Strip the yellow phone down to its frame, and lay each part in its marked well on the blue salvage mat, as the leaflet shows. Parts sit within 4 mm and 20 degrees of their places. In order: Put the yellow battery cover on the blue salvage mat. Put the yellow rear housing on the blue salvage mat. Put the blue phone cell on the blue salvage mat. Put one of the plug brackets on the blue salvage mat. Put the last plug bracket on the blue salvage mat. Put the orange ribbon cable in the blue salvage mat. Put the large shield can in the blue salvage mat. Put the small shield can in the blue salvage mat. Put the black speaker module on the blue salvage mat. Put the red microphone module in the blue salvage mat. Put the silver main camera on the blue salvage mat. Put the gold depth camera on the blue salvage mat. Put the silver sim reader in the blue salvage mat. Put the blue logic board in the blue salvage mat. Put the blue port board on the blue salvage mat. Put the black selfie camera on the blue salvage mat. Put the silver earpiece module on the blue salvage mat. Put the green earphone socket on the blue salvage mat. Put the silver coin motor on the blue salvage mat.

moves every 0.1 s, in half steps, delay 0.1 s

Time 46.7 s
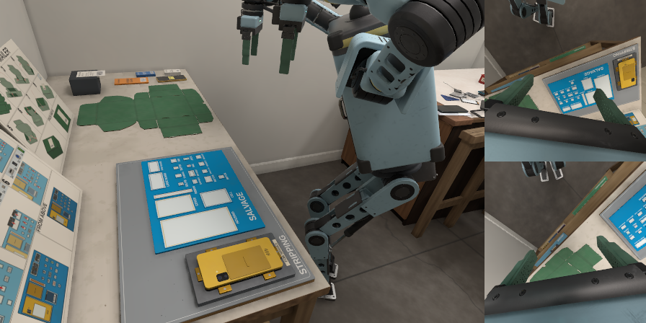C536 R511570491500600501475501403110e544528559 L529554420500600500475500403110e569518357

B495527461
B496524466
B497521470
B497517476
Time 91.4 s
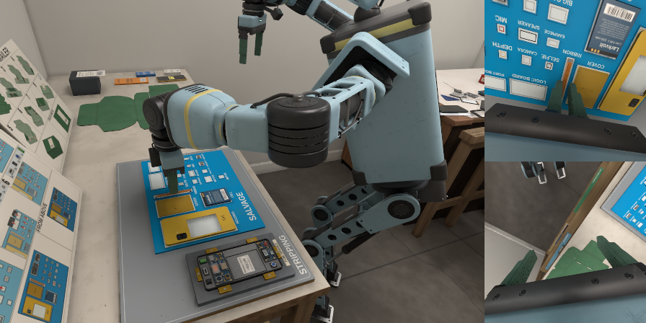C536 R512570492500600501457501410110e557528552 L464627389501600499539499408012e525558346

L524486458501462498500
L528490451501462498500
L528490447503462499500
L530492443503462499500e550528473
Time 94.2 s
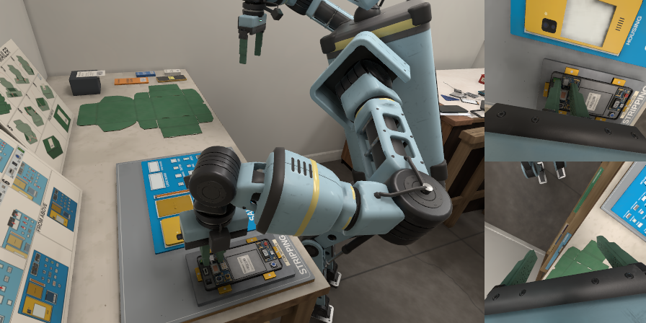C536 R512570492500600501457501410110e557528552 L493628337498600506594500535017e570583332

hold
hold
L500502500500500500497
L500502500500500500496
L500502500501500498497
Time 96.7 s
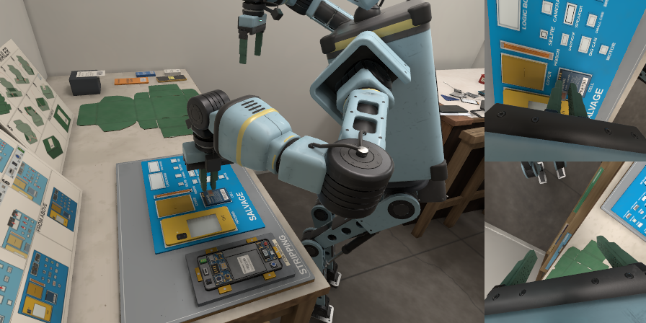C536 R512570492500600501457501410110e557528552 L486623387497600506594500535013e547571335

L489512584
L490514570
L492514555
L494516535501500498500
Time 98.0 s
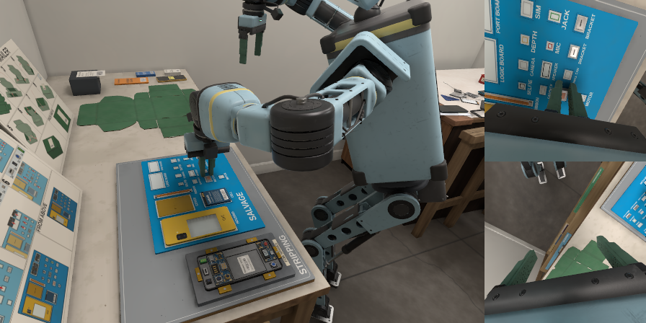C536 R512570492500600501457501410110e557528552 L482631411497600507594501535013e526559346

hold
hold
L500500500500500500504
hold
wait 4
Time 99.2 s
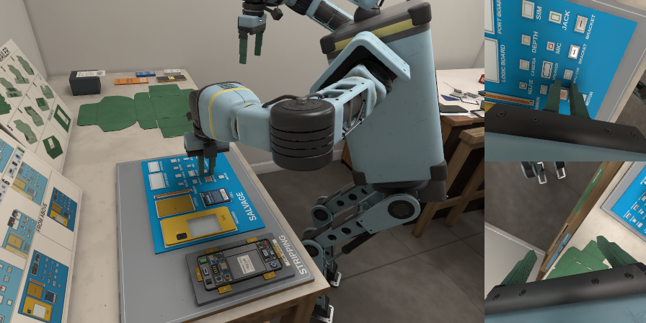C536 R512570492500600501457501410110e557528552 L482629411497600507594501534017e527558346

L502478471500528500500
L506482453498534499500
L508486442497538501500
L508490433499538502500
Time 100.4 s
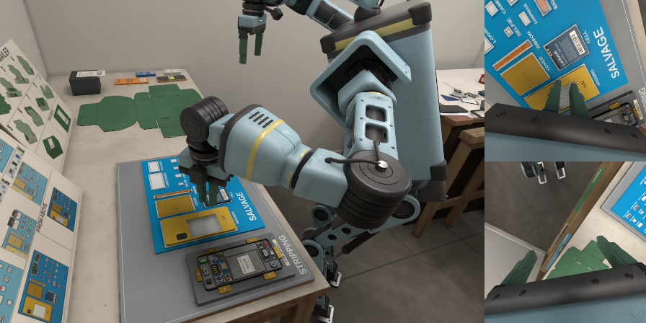C536 R512570492500600501457501410110e557528552 L487622371502600505590501456017e553575334

L509502424496540500500e528508495
L509504424496538500500e525504496
L509504427497538501500e525502496
L509504432497538501500
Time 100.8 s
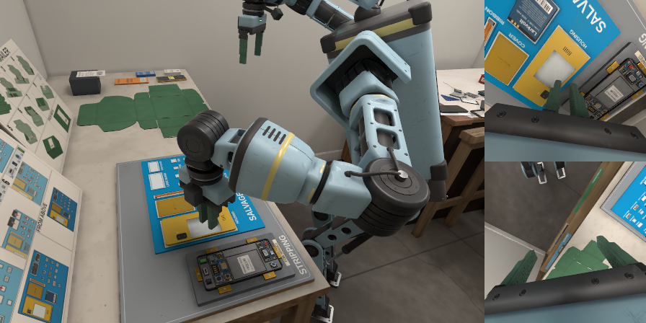C536 R512570492500600501457501410110e557528552 L489623356503600502576499435017e560578333

L507508435497538501500
L505510447497536501500
L505510459498536499500
L502510471498534499500
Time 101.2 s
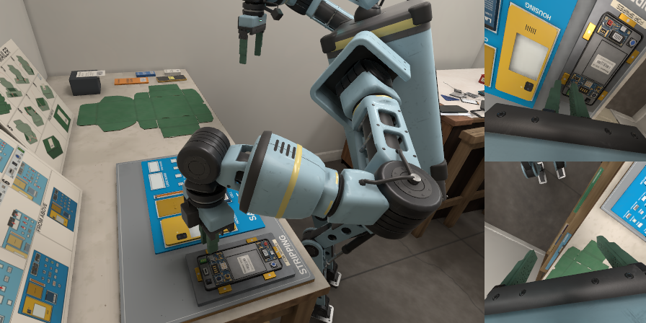C536 R512570492500600501457501410110e557528552 L491624341503600501551499414017e565579332

L501512482497530501500
L499508493497518501500
hold
L500500500500502500500
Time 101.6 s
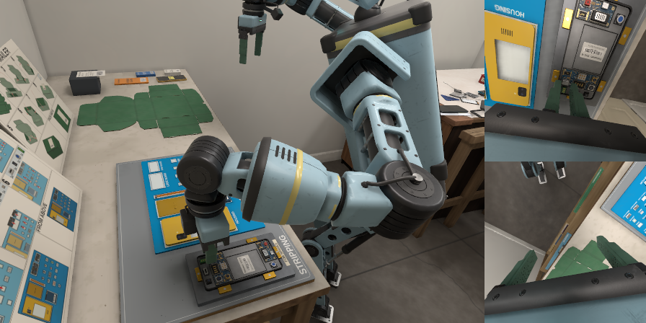C536 R512570492500600501457501410110e557528552 L491626338504600499535498407017e565579332

hold
hold
L502510501
L502518501
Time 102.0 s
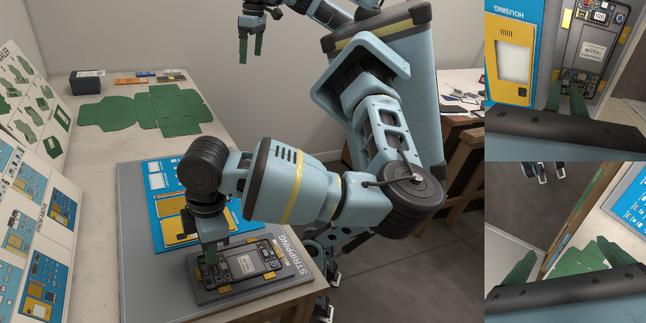C536 R512570492500600501457501410110e557528552 L491626338504600499534498406017e566579332

L502514501
L500506500
hold
L500502500501500498497
hold
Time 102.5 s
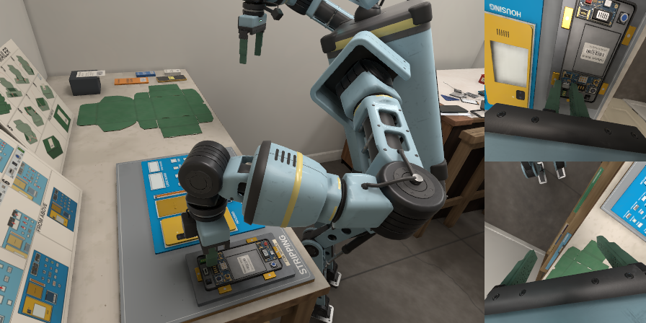C536 R512570492500600501457501410110e557528552 L492628338503600499535498406017e566579332

hold
L500502500500500500497
hold
hold
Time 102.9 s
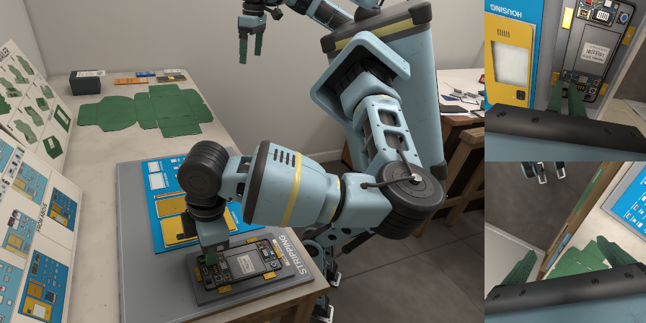C536 R512570492500600501457501410110e557528552 L492628338504600499534498406012e566579332

hold
hold
L501492498
L501480503
L497474521
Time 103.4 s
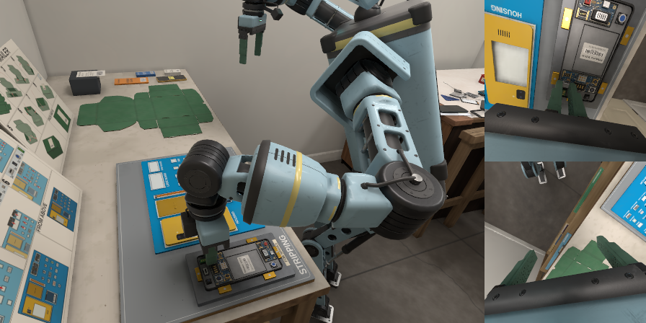C536 R512570492500600501457501410110e557528552 L492627338504600499535498406012e566579332

L494476543
L488482565
L487490580
L486494593
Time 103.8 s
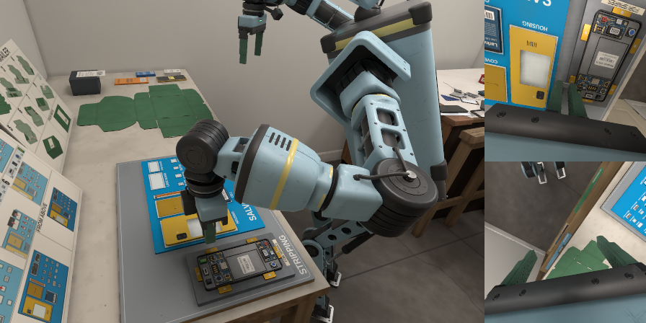C536 R512570492500600501457501410110e557528552 L490623349504600499535498406012e563578332

L486496600
L486500602
L486502602
L486504602502500501500
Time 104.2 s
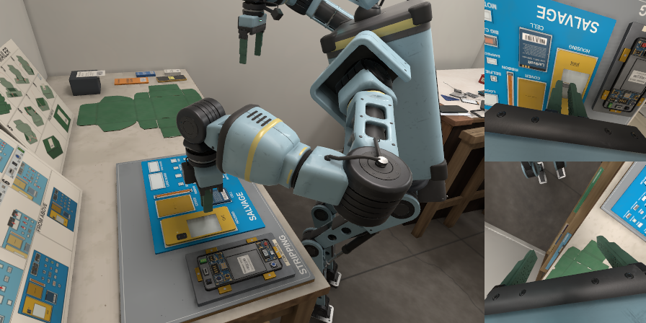C536 R512570492500600501457501410110e557528552 L487622371504600499535498406012e553574334

L486504602
L486506602
L484508601
L485512595
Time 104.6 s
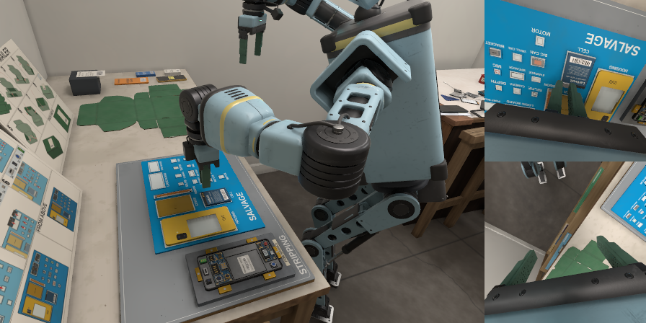C536 R512570492500600501457501410110e557528552 L483624393503600499535498406012e538565339

L487512587
L491514573e445474540
L491514557e455484534
L493514540e470490524
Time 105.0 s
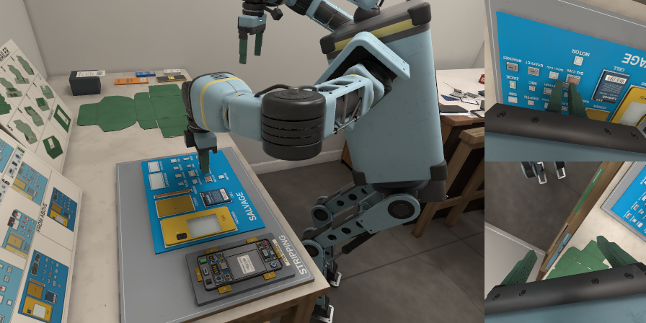C536 R512570492500600501457501410110e557528552 L481627411503600499534498406012e523556348

L495514525
L499512511502500501500
hold
hold
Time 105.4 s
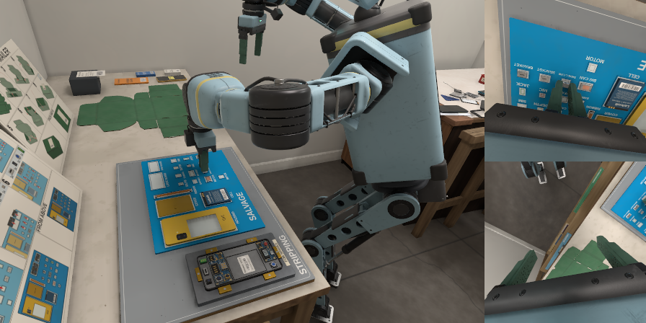C536 R512570492500600501457501410110e557528552 L480629416503600500534499406012e518555353

L498508499
L498516499503500499500
L500512500
L500504500
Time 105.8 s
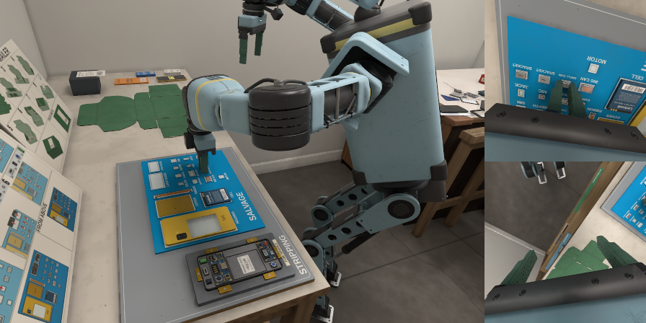C536 R512570492500600501457501410110e557528552 L480631416503600501534500406012e518555353

hold
hold
L500500500500500500504
hold
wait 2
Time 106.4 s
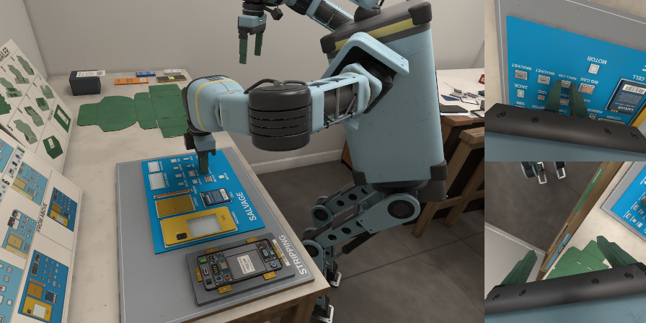C536 R512570492500600501457501410110e557528552 L480631416503600501534500406016e518555353

L500494500
L500482500
L506474490
L515474469
L527478449498500499512
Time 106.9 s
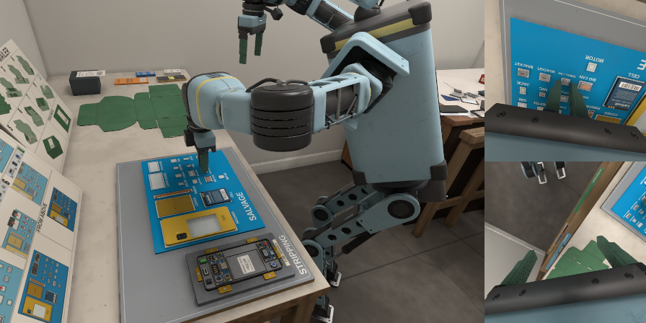C536 R512570492500600501457501410110e557528552 L480628415503600501534500406016e520555351

L535482430497500501500
L540488417
L545490408
L548492403e603564457
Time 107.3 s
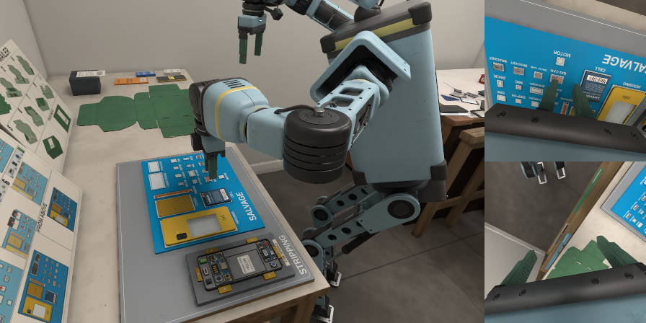C536 R512570492500600501457501410110e557528552 L487624400502600500535500406028e534563340

L549494401497500501500e607558466
L551498402
L549498401
L549500401e598536494
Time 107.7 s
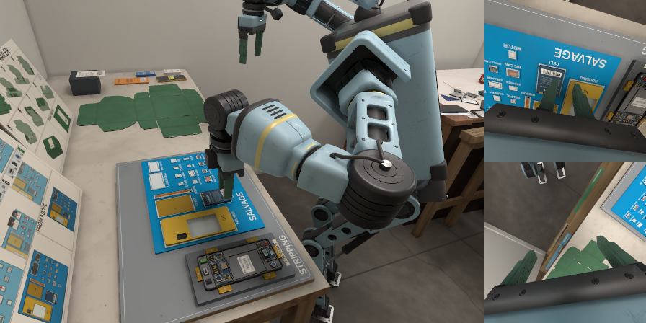C536 R512570492500600501457501410110e557528552 L498622379502600500535499406028e558576333

L549502401e595508494
L547504405496500500500e589498498
L543506412e576504504
L537508422e562510508
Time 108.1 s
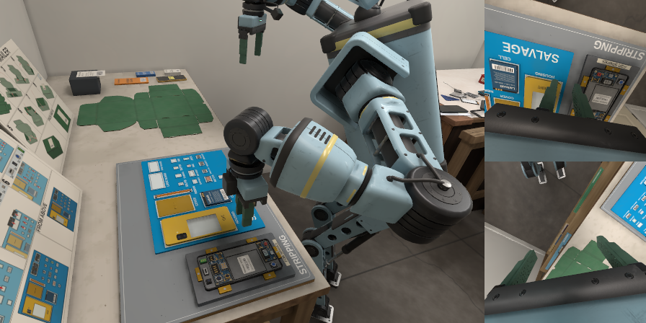C536 R512570492500600501457501410110e557528552 L509622358502600499535498406028e579581332

L530510434e549504507
L523512451
L515514469
L507512483
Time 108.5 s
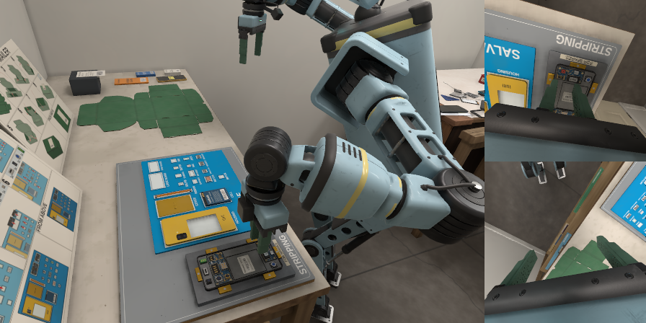C536 R512570492500600501457501410110e557528552 L516624345502600498535498406028e590582333

hold
L501500498499500502500
L500500500
hold
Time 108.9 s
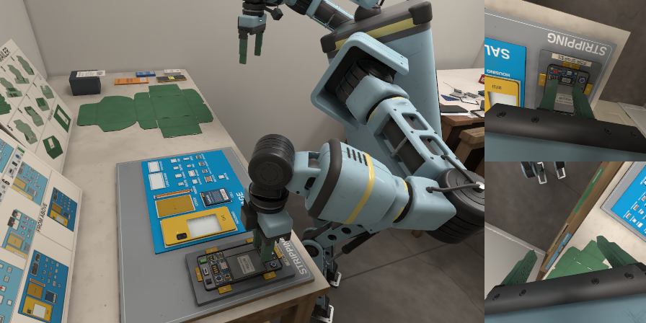C536 R512570492500600501457501410110e557528552 L517626341502600498535497406028e592583334

L499506502
L499514502498500499500
L500516500
hold
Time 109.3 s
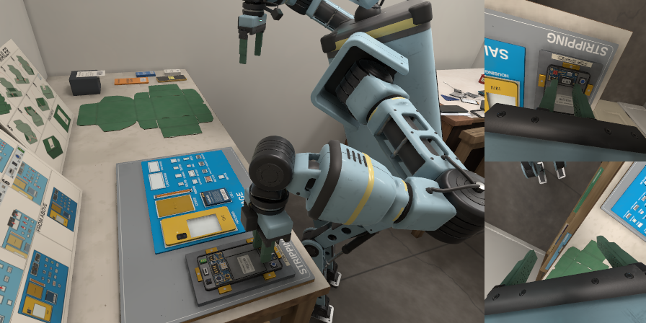C536 R512570492500600501457501410110e557528552 L517627342502600498535497406028e592583334

hold
L500502500500500500489
hold
hold
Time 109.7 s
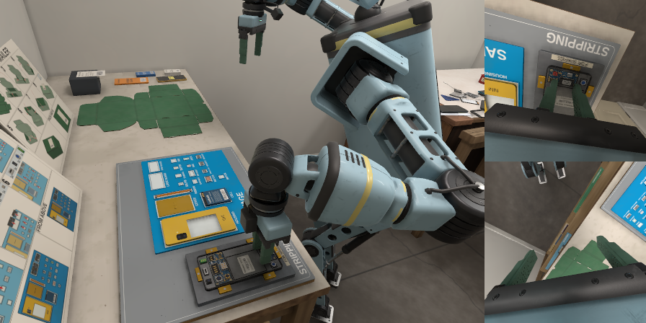C536 R512570492500600501457501410110e557528552 L517628342502600497535497406028e592583334

hold
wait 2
L500490500
L499480502
L487476518
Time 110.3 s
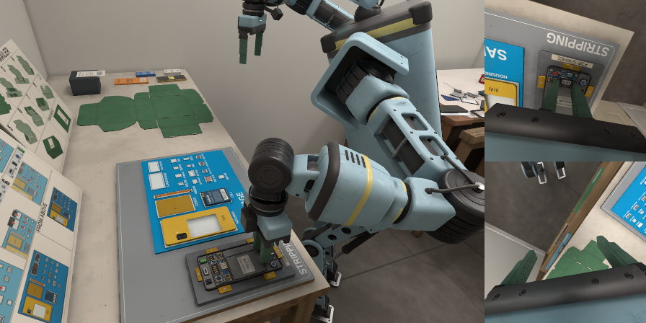C536 R512570492500600501457501410110e557528552 L517627342502600497535497406023e592583334

L473476540
L459482560
L451490573
L443494585502500501500
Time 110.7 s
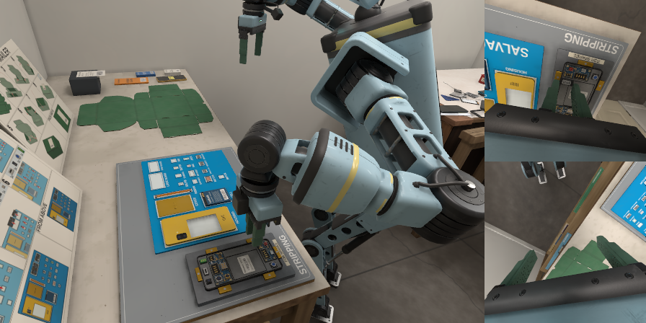C536 R512570492500600501457501410110e557528552 L512623349502600497535496406023e584581332

L440498590
L438500593
L438502593504500500500
L436502592
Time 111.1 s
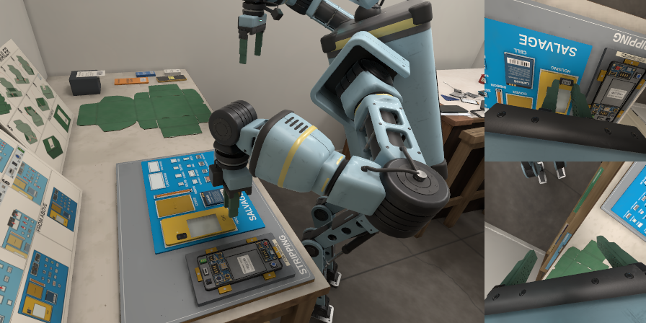C536 R512570492500600501457501410110e557528552 L499622369501600497535497406023e564576332

L439504592
L439506592
L437508591
L439510587
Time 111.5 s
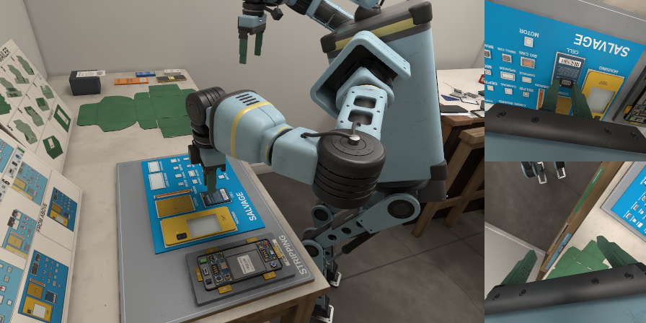C536 R512570492500600501457501410110e557528552 L487623387502600499535498406023e540566337

L446512579503500502500e418460555
L455514567e436474548
L466516552e451484541
Re498500499 L475514536e466492531
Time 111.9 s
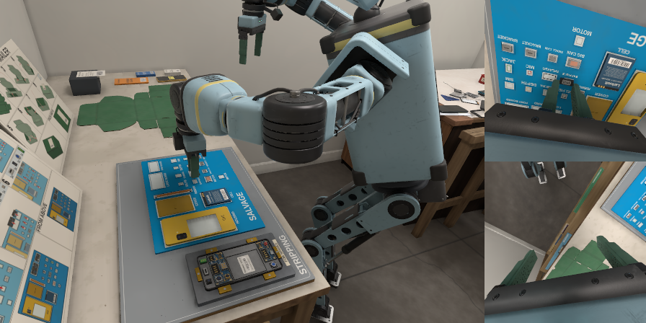C536 R512570492500600501457501410110e557528552 L473626406501600499535499406023e522556349

L484514523
L492510509
hold
hold
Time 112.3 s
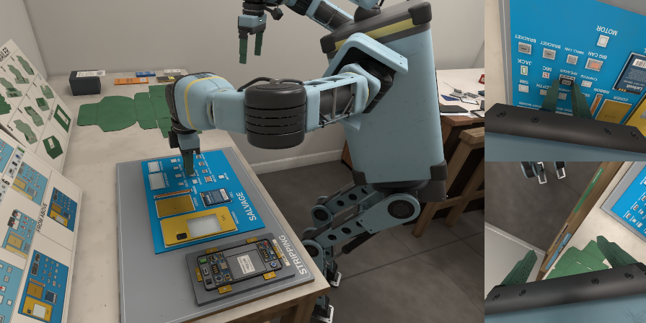C536 R512570492500600501457501410110e557528552 L469629412501600500535500406023e517555354

L500500500
hold
L500510500
L501516498
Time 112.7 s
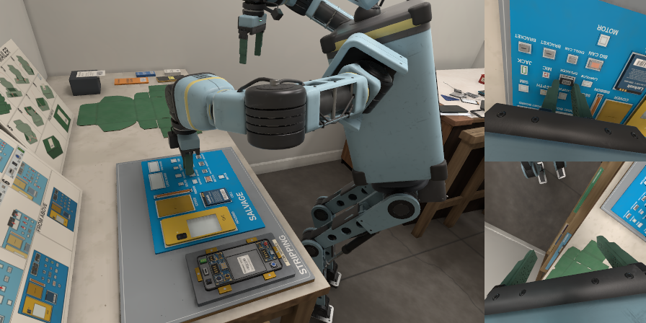C536 R512570492500600501457501410110e557528552 L469629412500600500535500406023e517555354

L501512498
hold
hold
L500500500500500500510
L500500500500500500505
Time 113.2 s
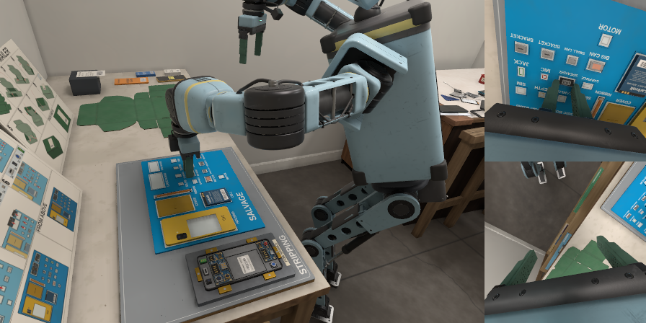C536 R512570492500600501457501410110e557528552 L469631412500600500535500406023e516556354

hold
hold
L500498500
L500488500
L502478497
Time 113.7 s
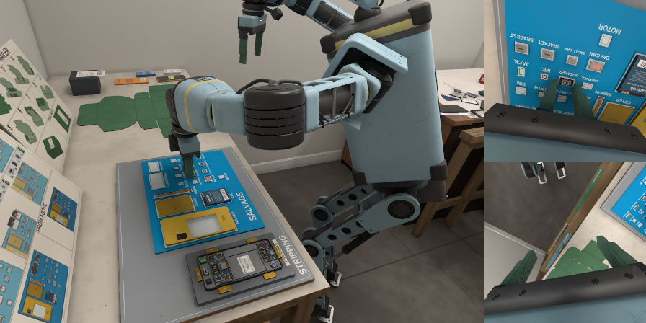C536 R512570492500600501457501410110e557528552 L469631412500600500535500406028e516556354

L514474483
L529476466497500501484
L541480448
L551484435
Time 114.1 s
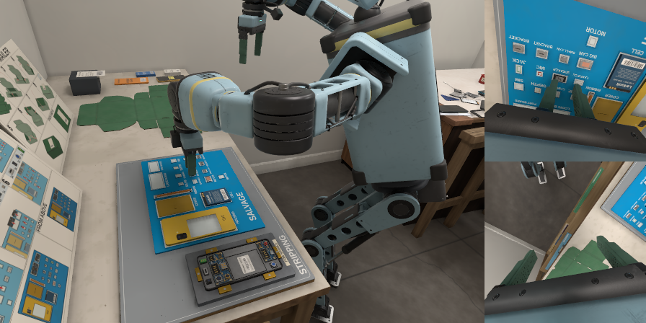C536 R512570492500600501457501410110e557528552 L472627409500600500535500406028e521556350

L561488425500500500500
L565492418
L565494418e606554452
L565496418497500501500
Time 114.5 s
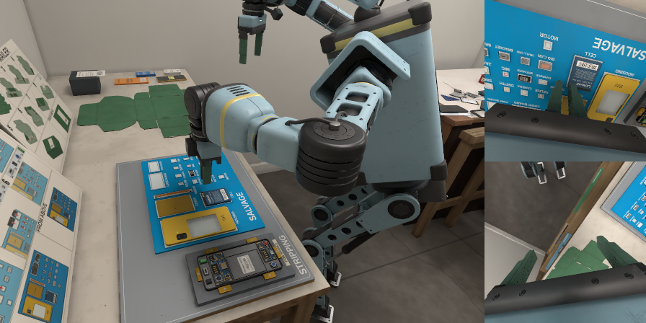C536 R512570492500600501457501410110e557528552 L485623392499600499535500406012e540566338

L566498416497500501500
L568498417
L568500417e611538492
L566502416497500501500
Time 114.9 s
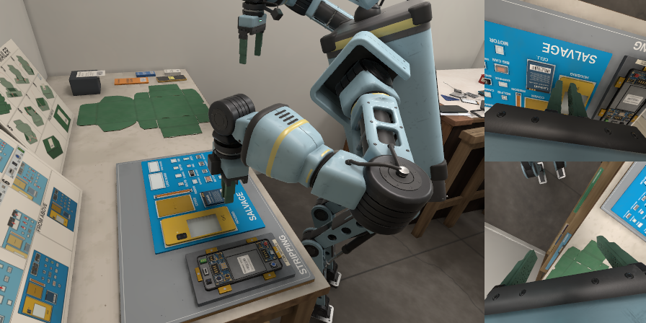C536 R512570492500600501457501410110e557528552 L498622376499600499535499406012e564578332

L561504422
L557508429e590504508
L548510440e578484505
L538510453e562482505
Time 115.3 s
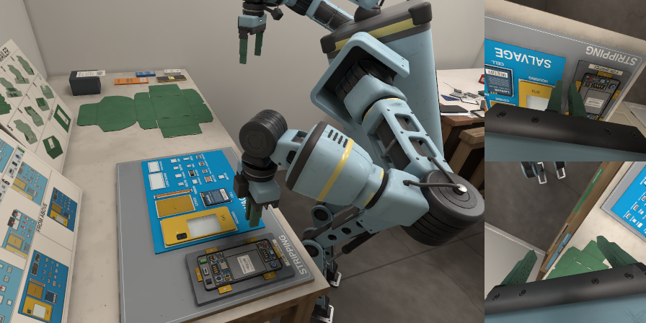C536 R512570492500600501457501410110e557528552 L512623359498600498535499406012e586582333

L525512468499500502500e539496508
L514514480
L506510490
hold
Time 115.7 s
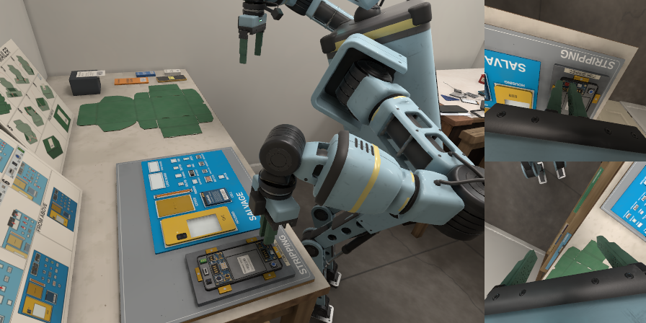C536 R512570492500600501457501410110e557528552 L520625349497600498535499406012e596581334

hold
hold
L500510500
L500518500501500498500
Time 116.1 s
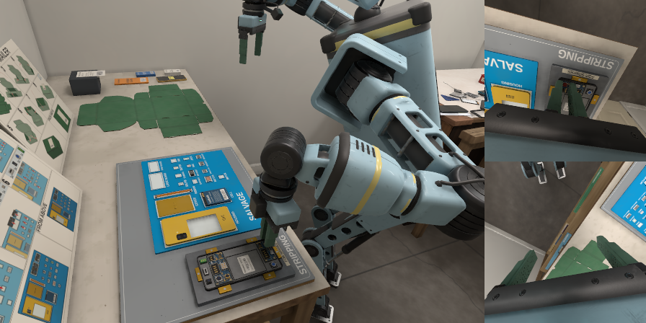C536 R512570492500600501457501410110e557528552 L521626349498600498535499406012e596581334

L500514500
hold
L499502502500500500495
hold
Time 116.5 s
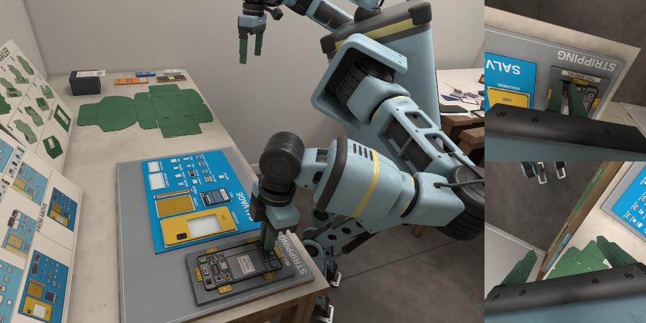C536 R512570492500600501457501410110e557528552 L521628349498600498535499406012e596581334

hold
hold
hold
L500502500500500500497
hold
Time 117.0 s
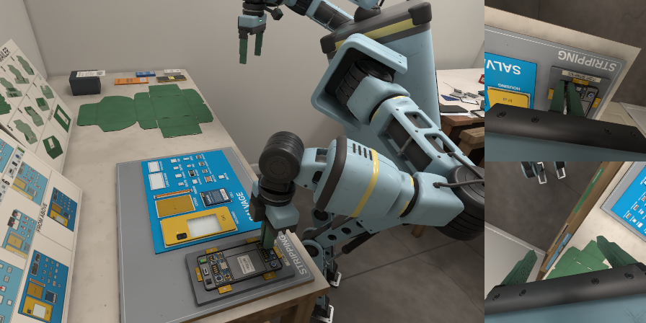C536 R512570492500600501457501410110e557528552 L521628349499600498535499406006e596581334

hold
L500490500500500500507
L498478503
L488476516
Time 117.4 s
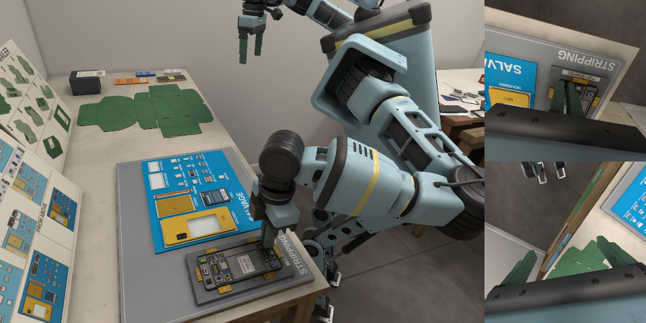C536 R512570492500600501457501410110e557528552 L520627349499600498535499406006e596581334

L476480535
L460484553
L452490567
L447494578
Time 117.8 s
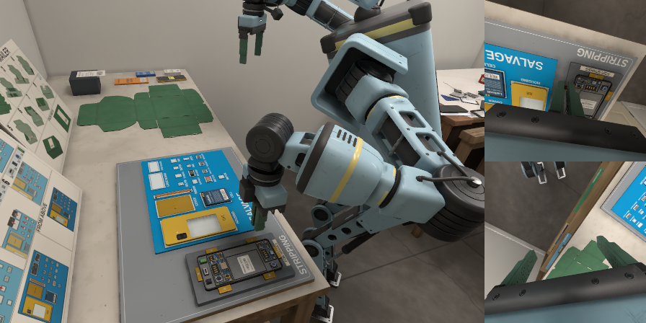C536 R512570492500600501457501410110e557528552 L514623358499600498535498406007e588580332

L442496582
L441498584502500501500
L441500584
L441500584
